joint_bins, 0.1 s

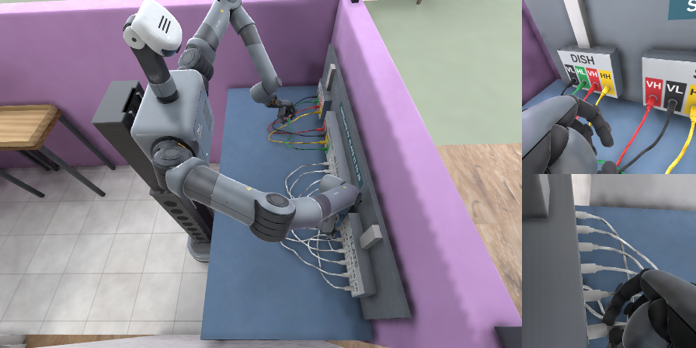R joints 84 51 -109 76 -95 71 -2, 585 -257 69, 42 8 -90, -54 -78 -32, 0, tips 12 42 106, 25 55 111, 6 45 63, -14 43 56. L joints 108 89 -134 135 -146 53 -33, 441 263 139, 25 -32 -91, -67 -74 8, 7, tips 17 -30 107, 25 -62 109, 6 -44 75, -13 -40 66. Torso joints 755. Base. Camera 333 -569 984, -3 53 -85, 100 -1 -4

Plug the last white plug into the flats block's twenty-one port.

129 131 127 135 127 128 132 0 128 128 128 128 128 128 128 128 128 128 128 128 128 129 128 130 127 129 128 18 128 128 128 128 128 128 128 128 128 128 128 128 128 128 128 128
